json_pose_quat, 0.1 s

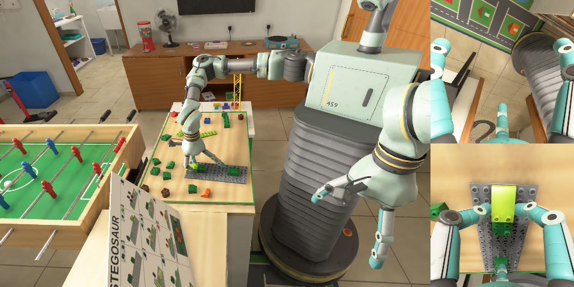R 421 -426 38, 1 1 -100, -100 0 -1, 92, tips 0 -24 147, 21 13 146, -98 56 127. L 530 137 305, 0 0 -100, 0 -100 0, 142, tips 0 82 147, 71 -41 147, -71 -41 147. Base. Camera 894 92 708, -59 -51 -62, -62 78 -5
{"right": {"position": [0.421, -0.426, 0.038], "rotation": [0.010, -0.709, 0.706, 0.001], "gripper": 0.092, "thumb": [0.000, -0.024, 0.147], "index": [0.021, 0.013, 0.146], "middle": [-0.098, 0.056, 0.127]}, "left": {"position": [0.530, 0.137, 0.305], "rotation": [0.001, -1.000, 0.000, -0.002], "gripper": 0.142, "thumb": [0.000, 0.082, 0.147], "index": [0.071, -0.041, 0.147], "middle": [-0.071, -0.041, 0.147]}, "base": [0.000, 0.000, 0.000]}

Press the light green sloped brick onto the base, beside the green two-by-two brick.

{"right": {"position": [0.421, -0.426, 0.036], "gripper": 0.090, "thumb": [0.000, -0.026, 0.146], "index": [0.022, 0.012, 0.146]}}
